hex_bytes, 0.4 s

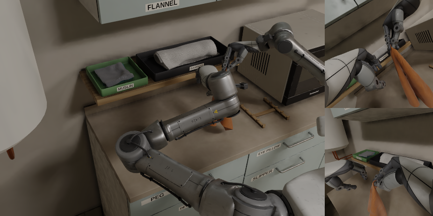R 242 659 1115, -50 78 -36, -70 -12 70, 0, tips 18 47 134, 27 54 136, 8 53 136, -12 51 132. L 166 703 1058, -5 89 45, 20 45 -87, 39, tips 14 -23 134, 25 -79 135, 6 -78 135, -12 -79 131. Base. Camera 996, 0 61 80, 100 1 0

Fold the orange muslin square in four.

7E682A7CB87574773BFF98008008008008008008008008008008008007DA85D8327EA7F58B69D4800800800800800800800800800800800800800800800
